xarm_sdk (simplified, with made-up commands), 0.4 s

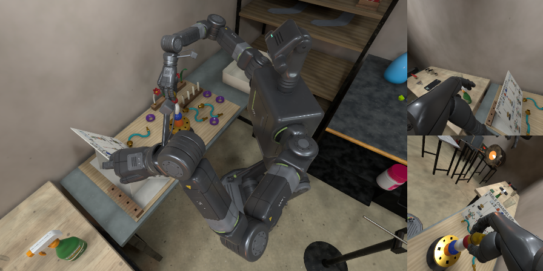R 406 -205 1178, -1 0 -100, 41 91 -1, 19, tips 15 30 124, 23 64 125, 6 65 125, -9 41 58, -21 40 53. L 503 247 1386, 16 -44 -88, -99 -3 -16, 96, tips 15 12 123, 23 -106 124, 6 -106 125, -10 -40 66, -22 -39 60. Base. Camera 346 559 1876, -5 -59 -80, -99 14 -4
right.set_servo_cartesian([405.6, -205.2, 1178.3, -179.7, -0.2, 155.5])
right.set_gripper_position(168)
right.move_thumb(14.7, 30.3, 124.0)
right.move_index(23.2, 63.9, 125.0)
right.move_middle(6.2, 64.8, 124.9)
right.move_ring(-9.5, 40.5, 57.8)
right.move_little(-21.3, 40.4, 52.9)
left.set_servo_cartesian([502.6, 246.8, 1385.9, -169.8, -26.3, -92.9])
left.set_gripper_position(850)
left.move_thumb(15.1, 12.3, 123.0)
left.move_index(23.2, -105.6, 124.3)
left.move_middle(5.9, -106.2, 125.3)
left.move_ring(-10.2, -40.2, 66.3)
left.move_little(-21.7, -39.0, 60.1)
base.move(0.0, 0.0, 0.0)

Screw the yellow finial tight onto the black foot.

right.set_servo_cartesian([405.3, -204.7, 1178.4, -180.0, 0.0, 111.3])
right.set_gripper_position(37)
right.move_thumb(17.3, 53.5, 116.0)
right.move_index(22.2, 50.8, 121.0)
right.move_middle(5.9, 53.6, 120.9)
right.move_ring(-10.5, 41.5, 56.8)
right.move_little(-21.4, 41.8, 50.9)
left.set_servo_cartesian([502.4, 246.9, 1385.9, -169.7, -26.3, -92.9])
left.move_thumb(15.0, 12.0, 123.1)
left.move_index(23.1, -105.6, 124.2)
left.move_ring(-10.2, -40.4, 66.6)
left.move_little(-21.4, -39.0, 60.1)
base.move(0.0, -0.1, 0.0)
